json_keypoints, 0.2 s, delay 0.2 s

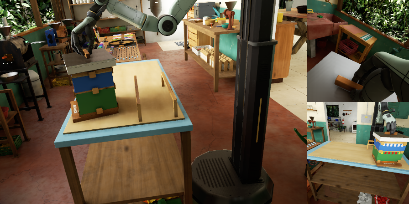R 758 123 1170, -7 23 -97, 95 30 0, 12, tips 19 40 148, 31 71 150, 9 72 149, -14 52 67. Base. Camera 460 1326 1403, 0 -91 -40, -100 4 -8
{"arm": {"points": [766.4, 96.0, 1287.0, 742.4, 118.6, 1170.4, 773.3, 128.2, 1170.5], "thumb": [19.4, 40.2, 148.1], "index": [30.9, 71.1, 150.1], "middle": [8.6, 72.2, 149.5], "ring": [-13.6, 51.9, 67.3]}, "base": [0.0, 0.0, 0.000]}

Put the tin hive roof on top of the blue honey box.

{"arm": {"points": [765.2, 95.5, 1282.4, 747.7, 121.4, 1166.1, 767.2, 126.9, 1166.2], "thumb": [22.9, 63.2, 140.0], "index": [28.7, 59.1, 146.1], "middle": [7.1, 61.3, 145.1], "ring": [-13.6, 52.0, 67.4]}}
